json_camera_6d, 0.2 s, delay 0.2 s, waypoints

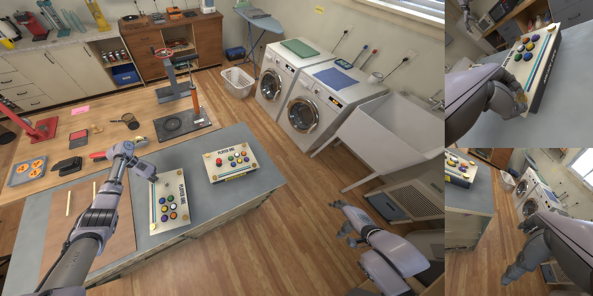R 459 290 600, 0 54 84, 20 -82 53, 96, tips 15 -12 123, 26 105 124, 5 106 125, -16 106 122, -40 102 103. L -392 172 819, 1 53 85, -91 -34 22, 17, tips 16 -30 124, 22 -64 126, 5 -61 125, -12 -42 56, -28 -39 51. Base. Head 11 57. Camera 855, 0 -54 -84
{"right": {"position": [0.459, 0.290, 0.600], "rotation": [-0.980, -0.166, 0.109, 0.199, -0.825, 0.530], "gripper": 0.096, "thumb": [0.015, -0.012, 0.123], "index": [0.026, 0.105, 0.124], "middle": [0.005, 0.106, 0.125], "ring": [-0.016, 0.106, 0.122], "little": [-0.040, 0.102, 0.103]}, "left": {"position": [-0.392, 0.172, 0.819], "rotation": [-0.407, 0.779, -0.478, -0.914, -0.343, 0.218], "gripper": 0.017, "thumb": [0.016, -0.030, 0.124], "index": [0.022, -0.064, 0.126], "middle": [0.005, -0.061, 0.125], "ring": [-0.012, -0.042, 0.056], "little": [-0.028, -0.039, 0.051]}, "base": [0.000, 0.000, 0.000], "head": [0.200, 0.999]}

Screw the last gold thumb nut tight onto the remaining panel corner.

{"right": {"position": [0.459, 0.290, 0.600], "rotation": [-0.980, -0.167, 0.107, 0.199, -0.824, 0.530], "gripper": 0.096, "thumb": [0.015, -0.012, 0.123], "index": [0.026, 0.105, 0.124], "middle": [0.005, 0.106, 0.125], "ring": [-0.016, 0.106, 0.122], "little": [-0.040, 0.102, 0.103]}, "left": {"position": [-0.392, 0.171, 0.818], "rotation": [-0.574, 0.688, -0.444, -0.819, -0.483, 0.310], "gripper": 0.003, "thumb": [0.016, -0.055, 0.115], "index": [0.021, -0.047, 0.120], "middle": [0.005, -0.050, 0.120], "ring": [-0.012, -0.043, 0.056], "little": [-0.028, -0.040, 0.051]}, "base": [0.000, 0.000, 0.000], "head": [0.197, 1.000]}
